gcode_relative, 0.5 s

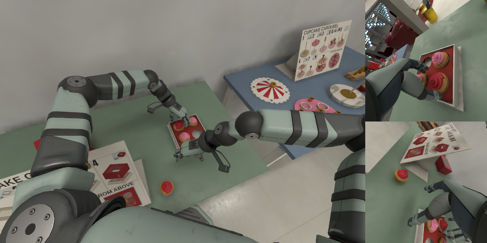R 323 42 128, 0 0 -100, -19 98 0, 80, tips 12 -8 104, 20 83 106, 6 86 105, -8 34 55. L 513 132 71, 0 0 -100, 16 99 0, 63, tips 13 -1 104, 20 -77 106, 6 -77 105, -8 -34 55. Base. Head 14 55. Camera 126 18 656, 55 14 -82, 24 -97 0

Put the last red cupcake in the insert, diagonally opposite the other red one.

T1 G91 G1 X-67.8 Y41.8 Z-10.6 A-0.2 B0.0 C20.3 S80.4
T2 G91 G1 X-0.6 Y0.9 Z58.7 A0.0 B0.0 C0.0 S62.6
